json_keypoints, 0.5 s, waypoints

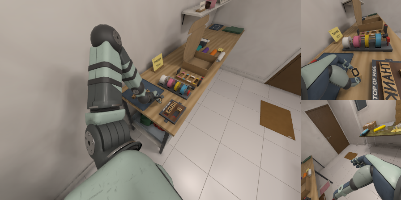R 460 -226 385, 68 65 -33, 61 -76 -24, 81, tips 13 -10 103, 18 89 104, 3 90 105, -11 90 102. L 439 351 65, 41 -35 -85, -62 -78 2, 15, tips 13 -21 104, 13 -58 105, 5 -38 53, -8 -36 47. Base. Head 49 51. Camera 102 58 621, 40 47 -78, 76 -65 0
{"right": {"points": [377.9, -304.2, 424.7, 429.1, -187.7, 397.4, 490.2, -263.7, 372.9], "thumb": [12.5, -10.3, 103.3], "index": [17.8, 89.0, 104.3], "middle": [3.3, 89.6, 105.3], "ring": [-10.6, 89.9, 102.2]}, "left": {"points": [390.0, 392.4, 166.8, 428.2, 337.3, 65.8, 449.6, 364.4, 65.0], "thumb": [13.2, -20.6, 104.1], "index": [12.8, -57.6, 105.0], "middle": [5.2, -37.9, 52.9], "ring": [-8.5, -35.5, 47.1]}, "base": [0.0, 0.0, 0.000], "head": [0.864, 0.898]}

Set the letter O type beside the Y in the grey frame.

{"right": {"points": [378.1, -306.0, 424.1, 429.2, -189.4, 396.9, 490.4, -265.4, 372.5]}, "left": {"points": [401.9, 267.7, 169.6, 464.2, 251.8, 67.9, 466.0, 271.7, 67.8], "thumb": [13.9, -37.3, 100.1], "index": [15.0, -42.0, 100.1], "middle": [5.2, -37.9, 52.8], "ring": [-8.4, -35.5, 47.0]}, "base": [0.1, -0.2, 0.000]}
